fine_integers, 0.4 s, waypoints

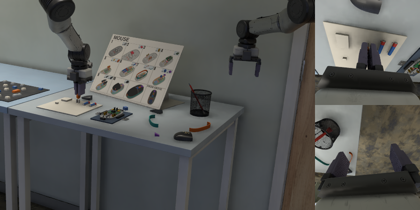R 55 -265 197, 0 0 -100, -43 -90 0, 94. L 375 331 54, 3 -4 -100, -74 -67 0, 6. Base. Camera -1479 734 542, 89 -37 -27, -36 -93 6
5461,-26503,19726,30586,-6984,-15,9400,37451,33056,5438,28543,-12618,693,572,0,0,0

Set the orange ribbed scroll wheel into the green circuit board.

5439,-26490,19721,30586,-6983,-18,9400,30741,28812,7726,28610,-12501,701,0,-4,-5,0
